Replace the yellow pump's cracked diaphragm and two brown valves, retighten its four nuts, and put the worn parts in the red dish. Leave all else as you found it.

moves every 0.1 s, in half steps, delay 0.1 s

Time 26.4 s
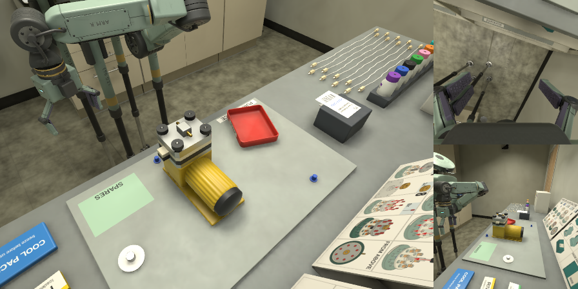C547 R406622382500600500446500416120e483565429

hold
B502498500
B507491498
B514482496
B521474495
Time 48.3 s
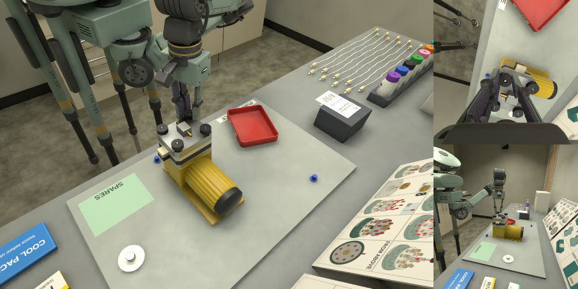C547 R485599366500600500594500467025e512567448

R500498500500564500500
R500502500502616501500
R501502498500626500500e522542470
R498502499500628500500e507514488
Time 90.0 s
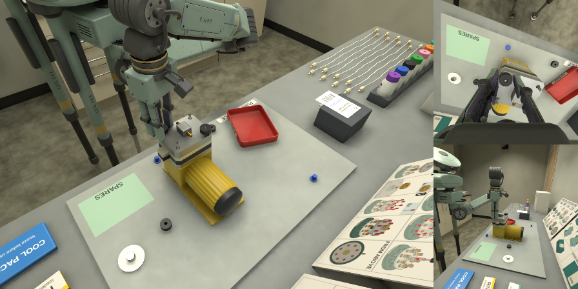C547 R471599354500600500570500571030e515576423

R501500498500626500500e500500500
R501500498500626500500e500500500
R500500500500626500500e501504496
R500500500499628502500e501504498
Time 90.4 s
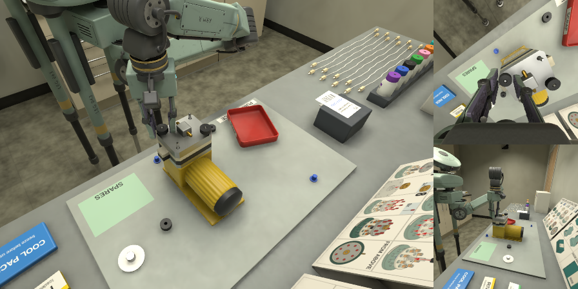C547 R471599354500600500600500491030e515576423

R498500499499628502500e500500500
R500500500500626500500e499494504
R498500499500628500500e499494504
R500500500500618500500e501502498
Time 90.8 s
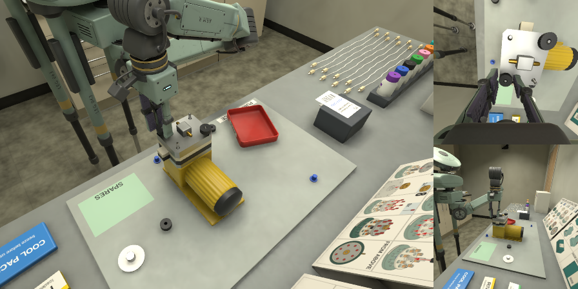C547 R471599354500600500555500416030e515576423

R500500500500576500500
R500500500500530500500
hold
hold
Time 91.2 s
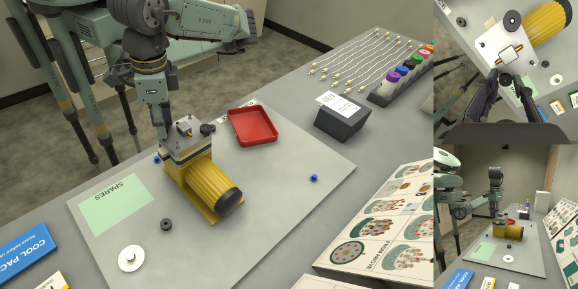C547 R471599354500600500512500401030e515577422

R500500500500450500488
R500500500500400500500
R500498500500372500500
R502498501500374500500e482458532
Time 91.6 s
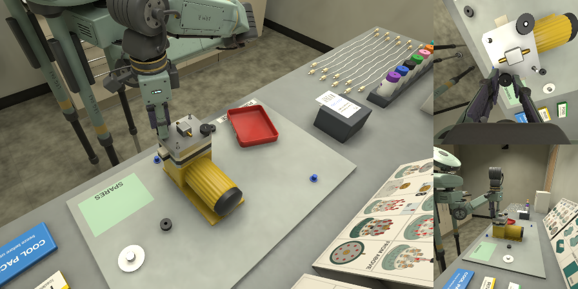C547 R471600354500600500553500415024e512569428

R501498503500372500500e492484514
R501498503500372500491e501502503
R499498502500372500500e499496504
R499498502500372500500e496492505
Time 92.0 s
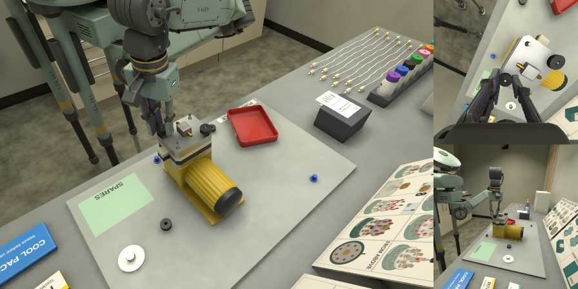C547 R471600354500600500599500488023e511567430

R499498502500370500500e497494503
R499498502501374498500e498498499
R499498502501372498500e499500497
R497498501500374500500e499500497
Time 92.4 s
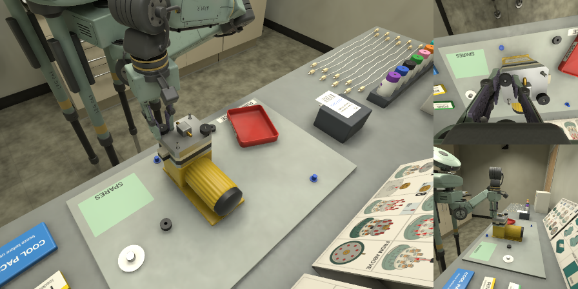C547 R471600354500600500572500570023e511567430

R497498501500370500500e500502496
R498498499502374501500e500500496
R498498499502374501500e492486505
R498498499500390500510e495490502
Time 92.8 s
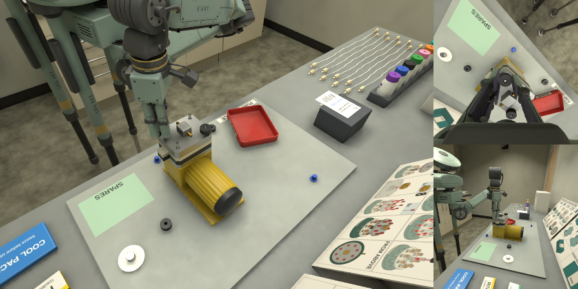C547 R471600354500600500490500599023e511566431

R498498499500472500507e511522483
R500498500500562500500
R503502499502614501500e526564452
R502502501502626501500e517544466
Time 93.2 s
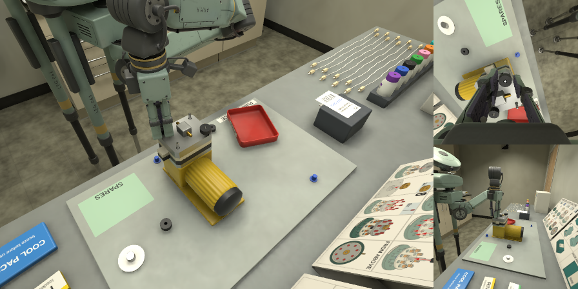C547 R471599354500600499487501599030e514574425

R500502500500628500500e506518485
R500500500498628499500e501506496
R500500500498626499500e501504496
R501500498500628500500e501500498
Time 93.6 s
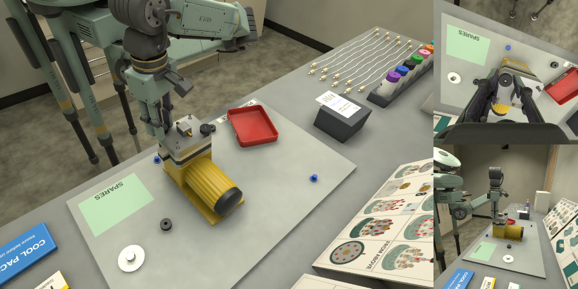C547 R471599354500600500570501572030e515577423

R500500500500626500500e497496501
R500500500500628500500e498498499
R500500500500628500500e500500500
R501500498500626500500e500498500
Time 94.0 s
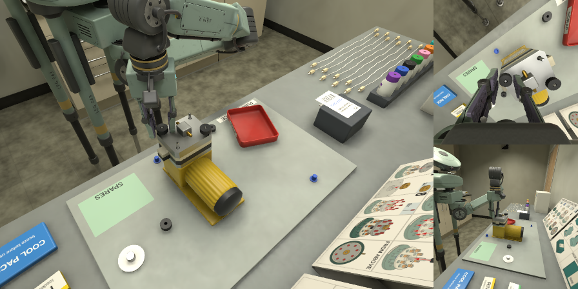C547 R471599354500600500600500490030e515576423

R500500500500626500500e500500500
R500500500500628500500e500500500
R498500499500626500500e500500500
R498500499500612500488e499496502
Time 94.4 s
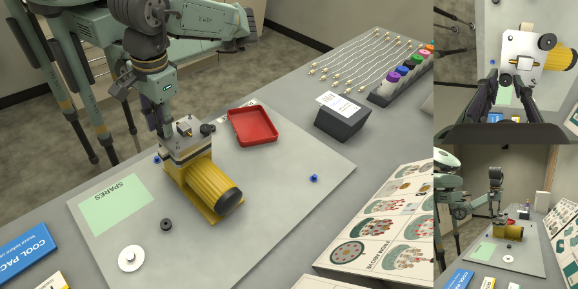C547 R471599354500600500555500417030e515576423

R500500500500528500500e491474518
R500500500500436500500
R502498501500384500500
R502498501500372500500e482462530
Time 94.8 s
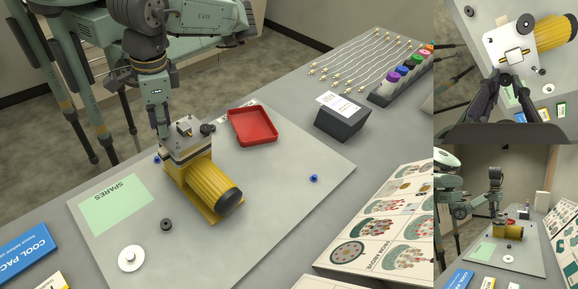C547 R471599354500600500553500415024e512568428

R502498501500372500500e494488511
R501498503500372500492e500502500
R499498502500374500500e503504499
R499498502500372500500e501502498
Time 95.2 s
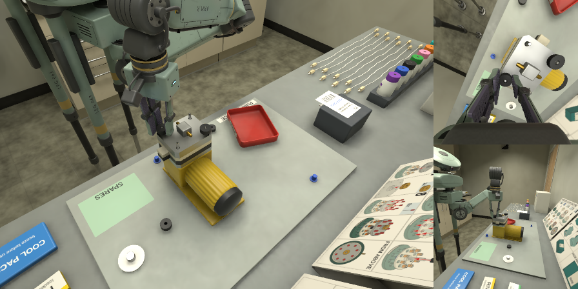C547 R471599354500600500599500488023e511567430

R499498502500372500500e501500498
R499498502500372500500e500500500
R499498502500374500500e498498499
R499498502500374500500e498498499
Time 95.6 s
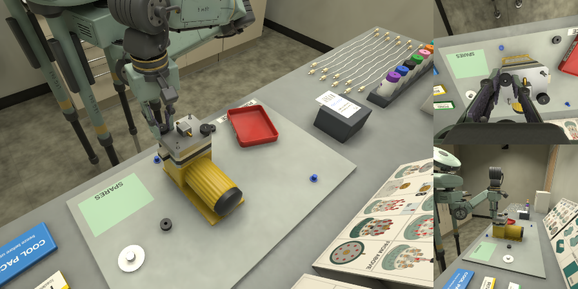C547 R471599354500600500571500570023e511567430

R497498501502372501500e499498497
R498498499502372501500e500500496
R498498499500374500500e492486505
R498498499500388500510e494490504
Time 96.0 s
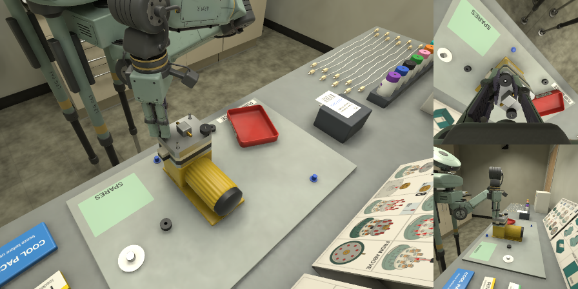C547 R471599354500600500490500600023e511567430

R500498500500470500507e508516486
R500500500502564501500
R503502499502616501500
R500502500500626500500e518548464
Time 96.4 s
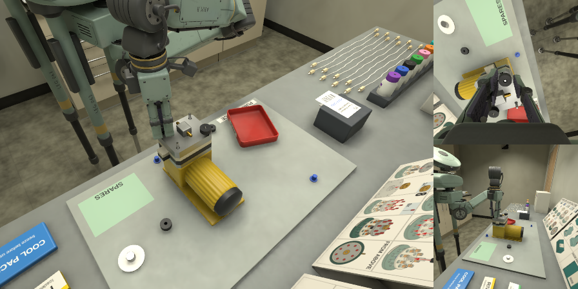C547 R470599354500600500488500599030e514573425

R500500500500626500500e509526482
R502500501500628500500e502506494
R500500500500626500500e500498500
R500500500500626500500e500498500
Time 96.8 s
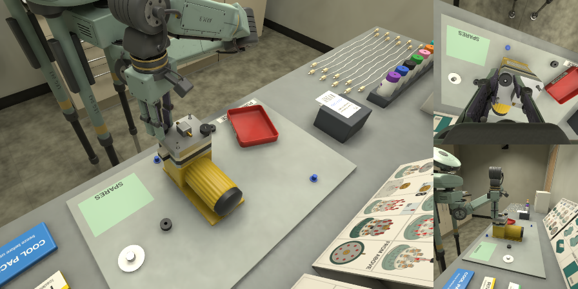C547 R471599354500600500570500571030e515576423

R500500500500626500500e500500500
R501500498500628500500e499498502
R501500498500626500500e499498502
R500500500500626500500e499498502
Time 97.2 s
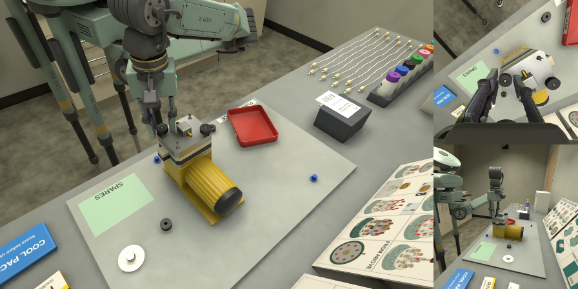C547 R471599354500600500600500491030e515576423

R500500500499628502500e501504498
R498500499499626502500e501502498
R498500499500630500500e500498500
R498500499500622500500e499496502
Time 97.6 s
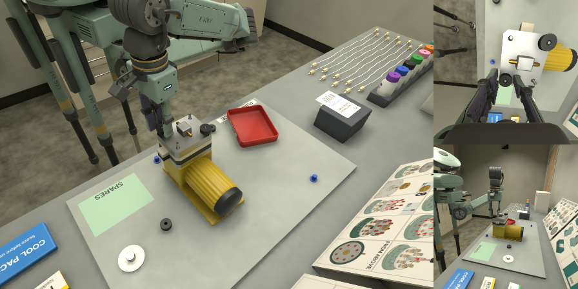C547 R471599354500600500555500417030e515576423

R500500500500576500500
R500500500500530500500
R500500500
hold
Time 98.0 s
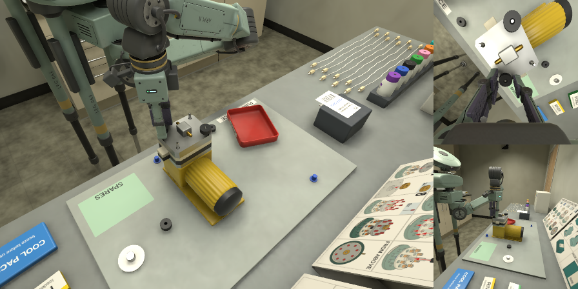C547 R471599354500600500512500401030e515577422

R500500500500492500488
R500500500500450500500e489470524
R502500501500404500500
R502498501500380500500
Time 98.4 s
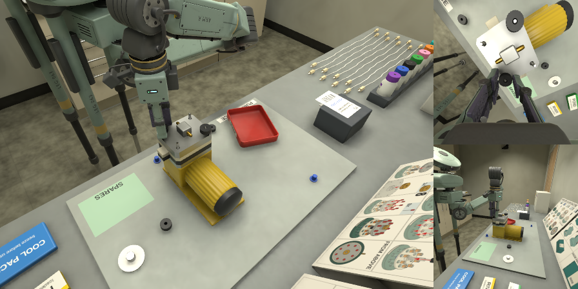C547 R471599354500600500534500406024e513571426

R502498501500374500500e483462528
R502498501500374500500e495488509
R501498503500374500492e503504499
R501498503501374498500e501502498
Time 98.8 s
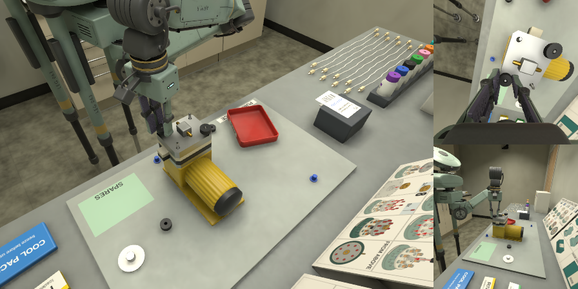C547 R471599354500600500594500466023e511567430

R499498502501372498500e501502498
R499498502500370500500e500500500
R499498502500372500500e499498502
R499498502500372500500e497496501
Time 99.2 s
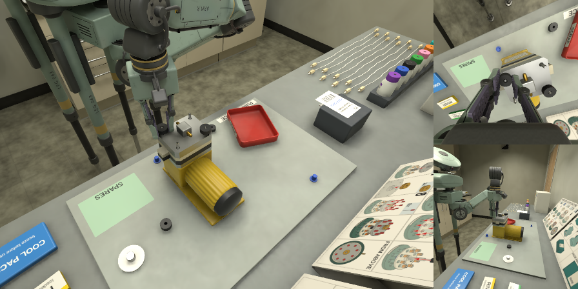C547 R471599354500600500585500553023e511567430

R499498502500374500500e498498499
R497498501500376500500e499500497
R497498501502374501500e500500496
R498498499502374501500e496494500
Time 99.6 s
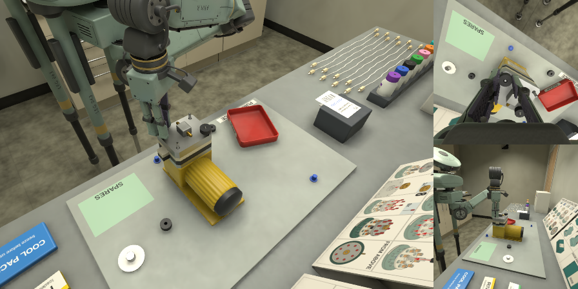C547 R471599354500600499513501599023e511567430

R498498499500388500510e495492502
R500498500500472500507
R500498500502564501500e521542467
R501502498502616501500
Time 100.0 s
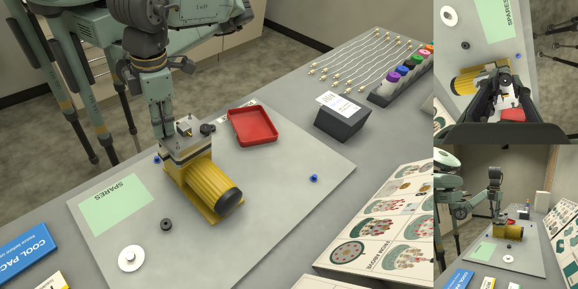C547 R470599354500600499467501595030e512570428

R501502498500626500500e520550463
R502500501500628500500e509524482
R501500503500628500500e501506496
R500500500500626500500e501502498
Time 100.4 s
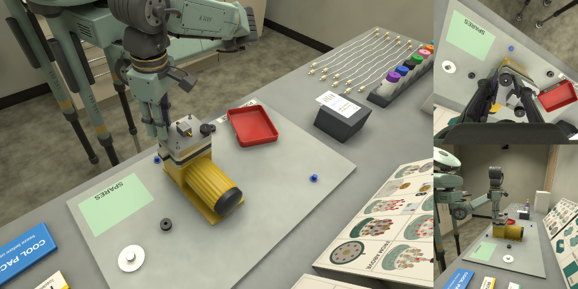C547 R471599354500600500552500585030e515576423

R501500498500626500500e501502498
R501500498500628500500e500498500
R500502500500626500500e499496504
R500500500500628500500e499496504
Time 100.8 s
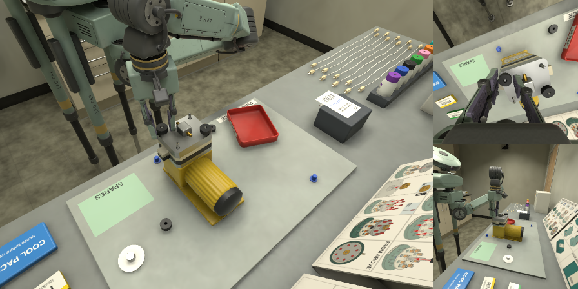C547 R471599354500600500599500513030e515576423

R500500500500628500500e501504498
R498498499500628500500e501504496
R498500499499628502500e500500500
R498500499499628502500e499494504
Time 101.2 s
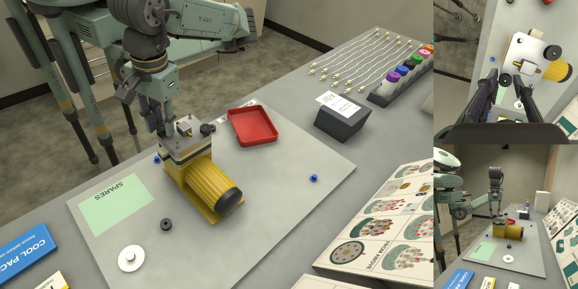C547 R471599354500600500572500431030e515576423

R500500500500610500488e501504498
R500500500500530500500
R500500500500438500500
R502498501500384500500
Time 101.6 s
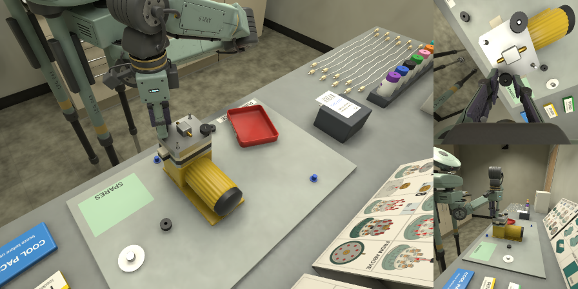C547 R471599354500600500535500406024e514573425

R502498501500374500500e481454533
R502498501500372500500e491480514
R502498501501370498492e495488509
R501498503501374498500e495490507
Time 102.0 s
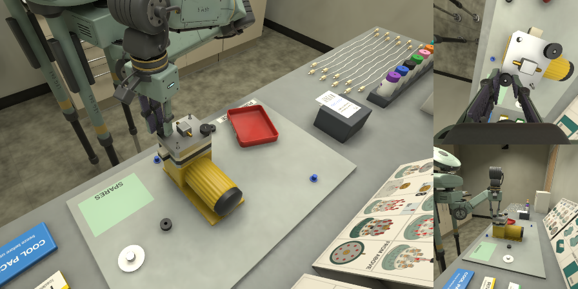C547 R471599354499600500595500467023e511567429

R499498502501374498500e496492505
R499498502501374498500e498498499
R499498502500374500500e501502498
R499498502500372500500e501502498
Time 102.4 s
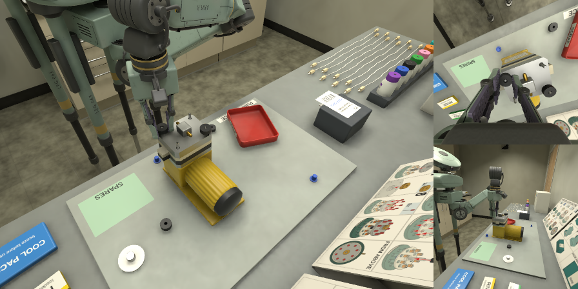C547 R471599354500600500585500553023e511567430

R499498502501372498500e499500497
R499498502503374499500e499498497
R497498501502372501500e498498499
R497498501502374501500e495492502
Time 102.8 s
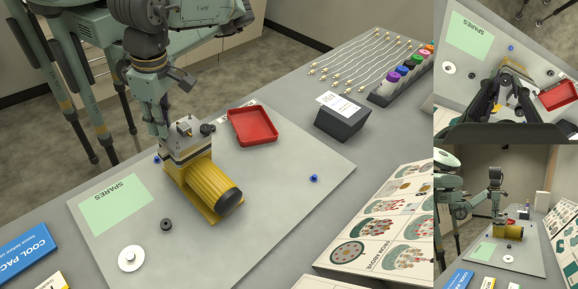C547 R471599354500600500512500599023e511567430

R498498499502390501510
R500498500500474500507e501500498
R502500501500562500500
R503502499502616501500
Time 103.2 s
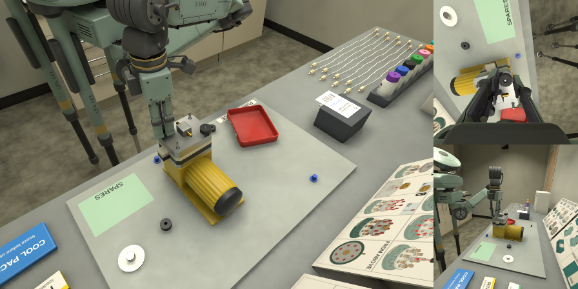C547 R470599354500600499467501594030e511568429

R501502498502628501500
R498500499500628500500e516542468
R500502500500612500488e504508495
R502500501500530500500
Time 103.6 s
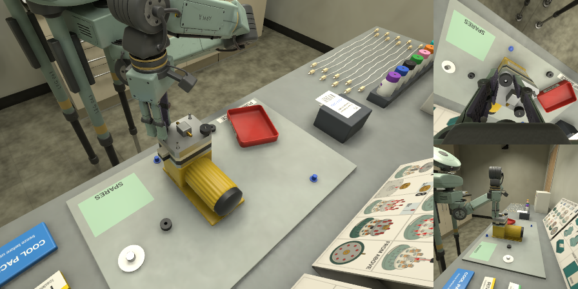C547 R471599354500600500551500586029e515576423

R499498502500436500500
R499498502500382500500e478450537
R499498502501372498500e482464525
R500500500501372498491e486476514
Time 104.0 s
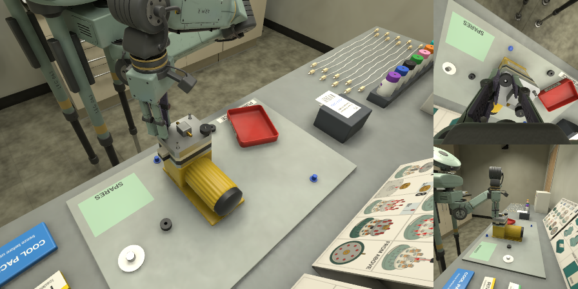C547 R471599354500600500513500599023e511567429

R500500500500380500500e482470519
R497496501500424500500e489480513
R499494502500470500500
R500496500e504506495
